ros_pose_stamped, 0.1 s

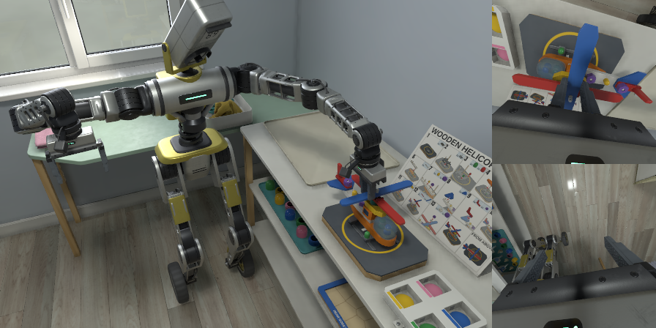R 330 -399 339, 0 0 -100, 0 -100 0, 110. L 613 357 193, 1 18 -98, -100 8 0, 25. Base. Camera 1280 -310 917, -76 32 -57, 41 91 -4
right_pose: {position: {x: 0.3305, y: -0.3989, z: 0.3393}, orientation: {x: -1.000, y: 0.000, z: 0.000, w: 0.000}}
right_gripper: {position: 0.1100}
left_pose: {position: {x: 0.6135, y: 0.3566, z: 0.1931}, orientation: {x: -0.674, y: 0.733, z: 0.062, w: 0.064}}
left_gripper: {position: 0.0248}
base: {forward: 0.0000, left: 0.0000, turn_left: 0.000}

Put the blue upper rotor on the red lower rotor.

left_pose: {position: {x: 0.6135, y: 0.3566, z: 0.1871}, orientation: {x: -0.674, y: 0.733, z: 0.062, w: 0.064}}
left_gripper: {position: 0.0000}
base: {forward: -0.0001, left: 0.0000, turn_left: 0.000}
